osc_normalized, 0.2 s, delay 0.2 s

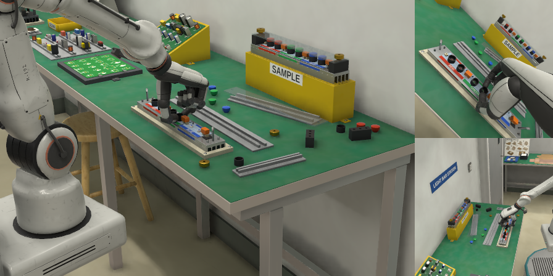R 507 53 29, 4 1 -100, 100 2 4, 7, tips 25 46 154, 26 85 157, 9 64 89, -14 61 79, -31 59 72. Base. Camera -604 -1176 688, 64 66 -39, 71 -71 -3

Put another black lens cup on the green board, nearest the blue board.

[0.000, 0.000, 0.000, 0.000, 0.000, 0.000, 0.83, -0.001, -0.013, 0.002, -0.001, 0.015, 0.002, 0.000, 0.000, 0.000, 0.000, 0.000, 0.000, 0.000, 0.000, 0.000, 0.000, 0.000, 0.000]
